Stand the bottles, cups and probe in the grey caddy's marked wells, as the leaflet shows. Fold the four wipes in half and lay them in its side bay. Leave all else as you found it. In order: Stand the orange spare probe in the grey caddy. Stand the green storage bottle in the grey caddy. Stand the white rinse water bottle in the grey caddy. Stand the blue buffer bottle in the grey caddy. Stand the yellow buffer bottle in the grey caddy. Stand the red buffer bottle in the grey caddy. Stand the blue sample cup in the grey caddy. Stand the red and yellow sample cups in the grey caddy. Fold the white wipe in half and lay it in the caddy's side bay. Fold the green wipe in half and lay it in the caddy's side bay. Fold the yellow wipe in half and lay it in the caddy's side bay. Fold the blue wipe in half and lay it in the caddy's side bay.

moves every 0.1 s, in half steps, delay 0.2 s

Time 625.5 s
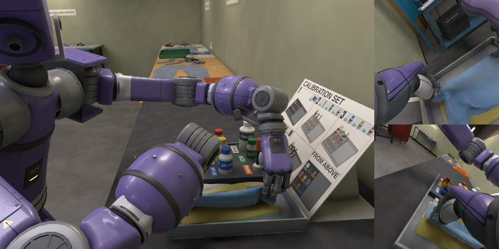C521 R498602398499600508496492600000t514544624i522549625m507554627r487547621e458569313 L548602400499599512496488599000t513456623i522449626m507446625r487453622e499556470

R501520484 L501520484
R501518487497500500500 L502518489497500500500
R501518487 L500518490
R500516490 L500516490
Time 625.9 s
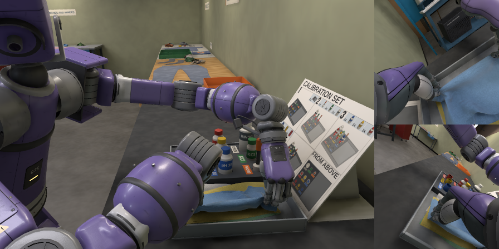C521 R499606394499600506496494600000t514544624i522549625m507554627r487547621e457571312 L548606396499600507496493600000t513456623i522449626m507446625r487453622e499559469

R500516490 L500514490
R500516490 L500516490
R500514493 L500514493
R501510494 L501512494
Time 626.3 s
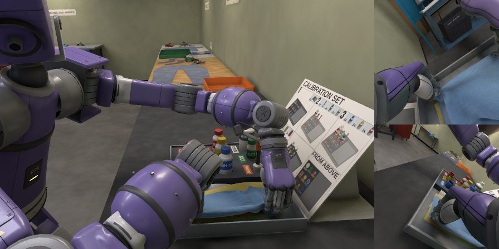C521 R499610392500600505495495600000t514544624i522549625m507554627r487547621e455572311 L548609394499600507496493600000t513456623i522449626m507446625r487453622e499560467

R500506497
R500504497 L500504497
L499502498
hold
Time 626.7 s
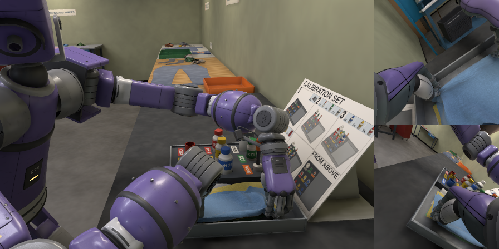C521 R499612390500600505495495600000t514544624i522549625m507554627r487547621e454573310 L548612393499600507496493600000t513456623i522449626m507446625r487453622e499561466

hold
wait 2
Rt506536479i497480489m498486492r500502500 Lt507466480i496525487m498510494r500499500
Rt504519490i498494496m498494495r500507501 Lt505483491i498511494m498503497r500493500
Rt502496499i499507500m499504498r500513501 Lt503505500i499495499m498495500r500487500
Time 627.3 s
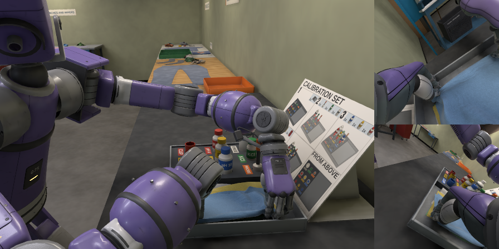C521 R499612390500600505495495600000t514544624i522549625m507554627r487547621e454573310 L548612392499600507496493600000t513456623i522449626m507446625r487453622e499562466

Rt502487501i500512500m501508499r500510500 Lt503513501i499489499m500492500r500490500
Rt503485502i500512500m501508500r500509499 Lt504515502i499488499m500493500r500491500
Rr500505500 Lt502512502i499491500m500493501
Rt500496500i500502500m500502500 Lt500504501i500497501m500493502
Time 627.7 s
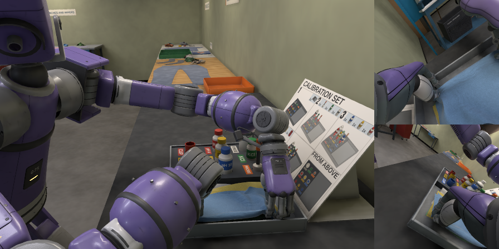C521 R499612390500600505496495600001t514540623i521556625m504558625r487558622e454573310 L548612393499600507496493600001t514459623i521445625m504443624r487442622e499562466

Rt499500500 Lt499500500i500501501
Rt500501500 Lm500493502
Rt500501500 Lt500499500
Lt500499500m499493502
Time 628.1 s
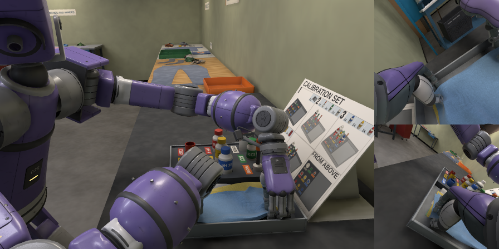C521 R499612390500600505496495600017t515530624i521563625m504563625r487562622e454573310 L548612393499600506496494600017t515470625i521436626m504440624r487437622e499562466

Lm499493502
Lm499492502
R500498500 L501498494
R502494499 L500494493
R500488497 L500490493m500492502
R500486497 L498486491m500493502
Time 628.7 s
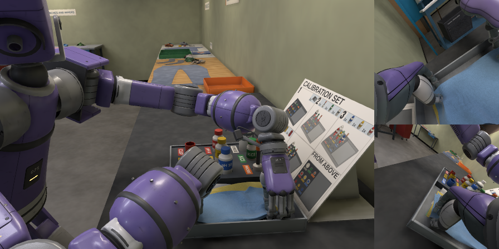C521 R499612390500600505496495600016t515531624i521562625m504563625r487562622e454573310 L548612393500600506496494600015t515469624i521438626m504438625r487437622e499562466

R500484497 L498484491
R500484497 L500484493m500495502
R500482497 L499482496
R499478498497502500500 L500478497498500501500m500497501
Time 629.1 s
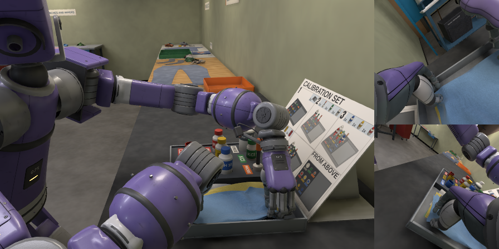C521 R499609390500600505496495600016t515531624i521562625m504563625r487562622e454572310 L548609392500600507496493600017t515469624i521438626m504435626r487437622e499560466

R499474498494502499500e510474497 L500474500497500500500m500503499
R497474500493500500500 L500472503497500500500m500505498
R497476500 L500476503497500500500m500505498
R497480500496500501500 L501482504m500503499
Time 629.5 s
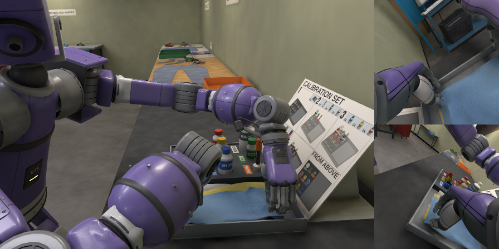C521 R499605390500600503496497600016t515531624i521562625m504563625r487562622e455569309 L548605392499600505496495600018t515468624i521438626m504432627r487437622e499559466

R500486500 L500488503
L501492502
R500498500
L500498500
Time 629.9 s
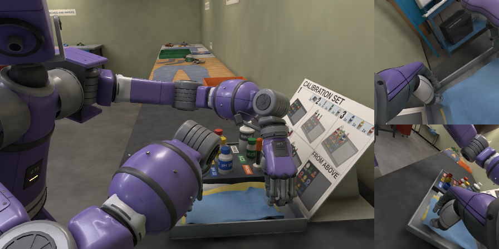C521 R498601389500600500496500600016t515531624i521562625m504563625r487562622e457566309 L548601392500600504496496600016t515468624i521438626m504438625r487437622e499558467

hold
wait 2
R500496500t500494500i500506500m500506500r500507500 L500498500t500506500i500495500m500495500r500494500
R500492500t500488500i500512500m500511500r500511500 L500494500t500511500i500489500m500489500r500489500
R499484498t500484500i500516500m500516500r500513500 L498486501t500516500i500484500m500484500r500486500
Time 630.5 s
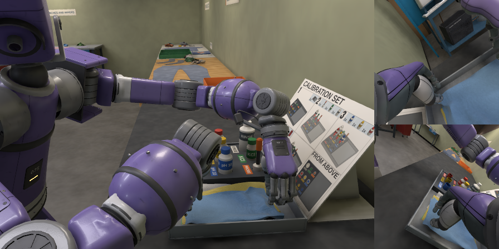C521 R498600389500600500496500600017t515531624i521563625m504563625r487563622e457566309 L548600392500600504496496600016t515469624i521438626m504437625r487437622e499557467

R497478500t500482500i500517500m500517500r500516500 L497480502t500518500i500483500m500483500r500484500
R496472498t500482500i500517500m500518500r500518500 L497474502t500518500i500482500m500483500r500482500
R496470498t500482500i500518500m500518500r500518500 L497470502t500518500i500482500m500483500r500482500
R498468497t500482499i500518500m500518500r500519499 L495468504t500518500i500482500m500482500r501484499e500480507
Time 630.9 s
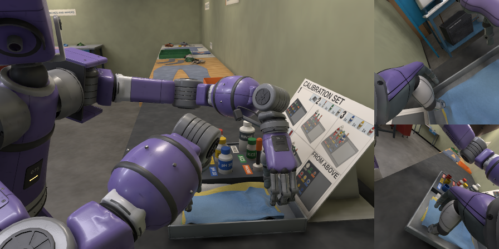C521 R498598389500600500496500600049t515515625i521579625m504579625r487577622e457564309 L548598393500600504496496600047t515484625i521422626m504422625r487422622e500556468

R495468496t500484498m500516500r500517499 L494468502t500517498i500487499m500483500r501486500
R492468496i500508499 L492470503i500491498
R488470494i500504499 L491470504r500493500
R487470492500502500500 L489470506497500500500r500496500
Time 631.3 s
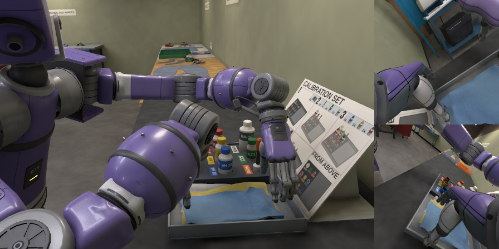C521 R497590388500600500496500600096t515491624i521603625m504604625r487604622e458561308 L546591393500600504496496600096t515509624i521398626m504397626r488398622e500553469

R484470492500504500500 L486472505497498500500
R481470491500506500500 L482470506
R477470489498506501500 L480468507500496500500
R477470489498506501500 L479470508
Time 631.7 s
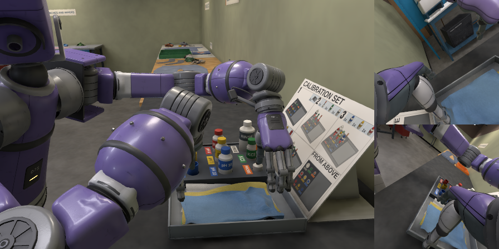C521 R494584387500600500498500600096t515488623i521606624m504606625r487606621e457558306 L544585394500600503495497600096t515512623i521396625m504394625r488393622e499551471

R476470491500506500500 L479470508498498501500
R477470489500506500500 L480470510498498501500
R477472489500504500500 L479470508498496501500
R477470489500504500500 L479470508
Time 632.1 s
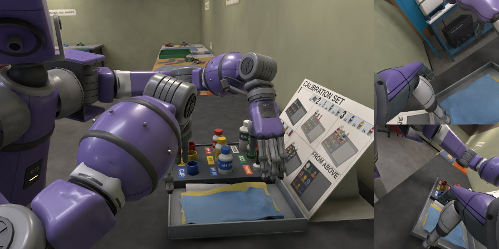C521 R489578385500600500503500600096t515488623i521606624m504606625r487606621e455555303 L540578396500600502493498600096t515512623i521396625m504394625r488393622e498549475

R476470488500506500500e487478482 L479468508497498500500e493482518
R476470488e487476482 L480468507497498500500
R477472489500506500500 L479470508500496500500
R476470491 L478470507500496500500
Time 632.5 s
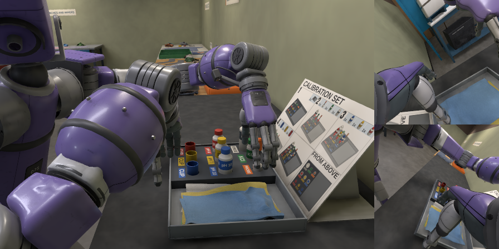C521 R485573383501600500506500600096t515488623i521606624m504606625r487606621e453552300 L536573397500600501492499600096t515512623i521396625m504394625r488393622e497546478

R477470489500506500500 L479470508
R477470489498506501500 L479470508498498501500
R477472489 L480472507498498501500
R480476490501504502500 L483474507
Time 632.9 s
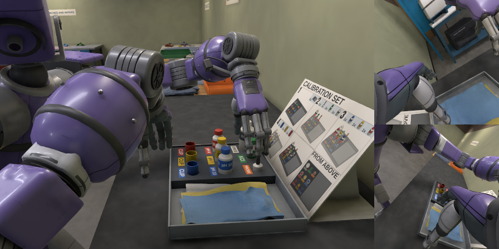C521 R480566380501600500510500599096t515488623i521606624m504606625r487606621e450548297 L531566399501600501489499599096t515512623i521396625m504394625r488393622e495544481

R484480492501504502500 L486480505500498500500
R489486496 L492488503
L496494501
R497498500500500500500 L498496501498500501500
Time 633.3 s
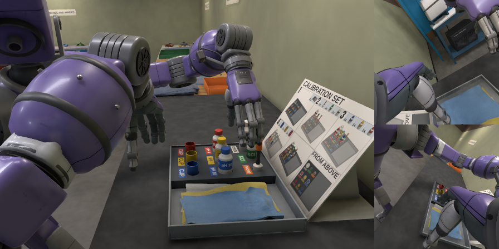C521 R476561378500600500513500599096t515488623i521606624m504606625r487606621e448546295 L528561400500600500487500599096t515512623i521396625m504394625r488393622e494542483

hold
hold
L498500501
hold
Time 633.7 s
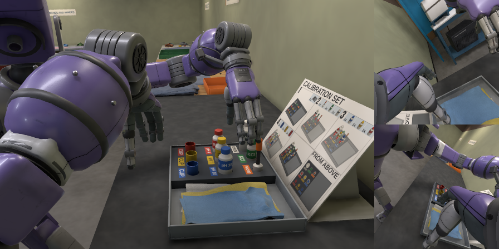C521 R475560378500600500513500599096t515488623i521606624m504606625r487606621e448545294 L527560400500600499487501599096t515512623i521396625m504394625r488393622e494542484

R500498500
hold
hold
hold
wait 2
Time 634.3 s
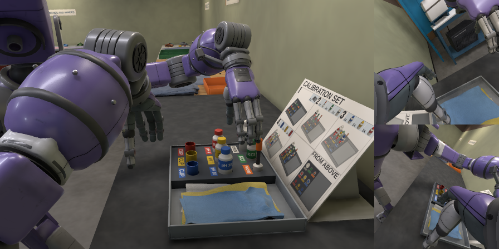C521 R475560378500600500513500599096t515488623i521606624m504606625r487606621e448545294 L527560400500600499487501599096t515512623i521396625m504394625r488393622e494542484

hold
hold
hold
hold
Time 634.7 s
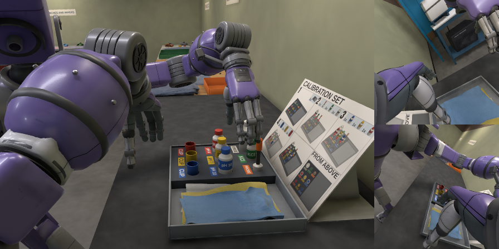C521 R475560378500600500513500599096t515488623i521606624m504606625r487606621e448545294 L527560400500600499487501599096t515512623i521396625m504394625r488393622e494542484

hold
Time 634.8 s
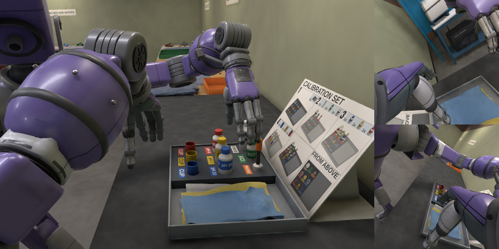C521 R475560378500600500513500599096t515488623i521606624m504606625r487606621e448545294 L527560400500600499487501599096t515512623i521396625m504394625r488393622e494542484

hold
hold
hold
hold
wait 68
done
